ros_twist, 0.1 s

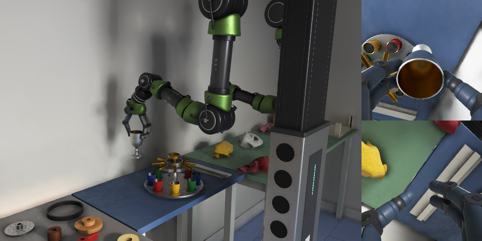R 414 -278 1003, 0 0 -100, -65 76 0, 20, tips 0 -19 146, 12 18 147, -12 18 147. L 493 231 1058, 1 1 -100, 97 26 1, 48, tips 0 32 145, 12 -33 147, -12 -33 147. Base. Camera -530 1118 1410, 64 -74 -21, -75 -66 1

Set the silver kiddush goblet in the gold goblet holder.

right_twist: {linear: {x: 0.000, y: 0.000, z: 0.000}, angular: {x: 0.00, y: 0.00, z: 0.00}}
right_gripper: {position: 0.020}
right_thumb: {thumb_x: 0.000, thumb_y: 0.000, thumb_z: 0.000}
right_index: {index_x: 0.000, index_y: 0.000, index_z: 0.000}
right_middle: {middle_x: 0.000, middle_y: 0.000, middle_z: 0.000}
left_twist: {linear: {x: -0.147, y: -0.231, z: 0.021}, angular: {x: -0.01, y: -0.03, z: -0.44}}
left_gripper: {position: 0.034}
left_thumb: {thumb_x: 0.000, thumb_y: 0.000, thumb_z: 0.000}
left_index: {index_x: 0.000, index_y: 0.000, index_z: 0.000}
left_middle: {middle_x: 0.000, middle_y: 0.000, middle_z: 0.000}
cmd_vel: {linear: {x: 0.000, y: 0.000}, angular: {z: 0.00}}
